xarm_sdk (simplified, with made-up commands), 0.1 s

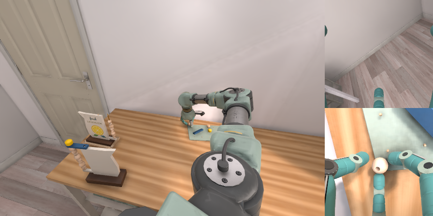R 287 -739 806, -9 -32 -94, 24 91 -33, 32, tips 0 -24 147, 20 11 146, -20 12 146. L 379 487 1234, 97 4 -25, 6 -100 4, 142, tips 0 82 147, 71 -41 147, -71 -41 147. Base. Head -56 33. Camera 72 -74 1372, 47 -70 -54, -83 -56 0
right.set_servo_cartesian([287.1, -739.4, 806.0, -160.8, -0.2, 165.4])
right.set_gripper_position(189)
right.move_thumb(0.0, -24.3, 146.9)
right.move_index(20.5, 11.2, 146.2)
right.move_middle(-20.5, 12.2, 146.4)
left.set_servo_cartesian([378.8, 486.7, 1233.7, 170.7, -75.3, 12.2])
left.set_gripper_position(850)
left.move_thumb(0.0, 82.0, 146.6)
left.move_index(71.1, -41.0, 146.5)
left.move_middle(-71.1, -41.0, 146.5)
base.move(0.0, 0.0, 0.0)
head.move(-56.0, 32.9)

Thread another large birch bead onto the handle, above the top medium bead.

right.set_servo_cartesian([287.4, -739.0, 805.4, -160.8, -0.1, 165.4])
right.set_gripper_position(152)
right.move_thumb(0.0, -18.3, 145.9)
right.move_index(16.5, 10.3, 146.2)
right.move_middle(-16.5, 9.2, 146.4)
left.set_servo_cartesian([378.8, 486.5, 1233.8, 170.8, -75.3, 12.1])
base.move(0.0, -0.1, 0.0)
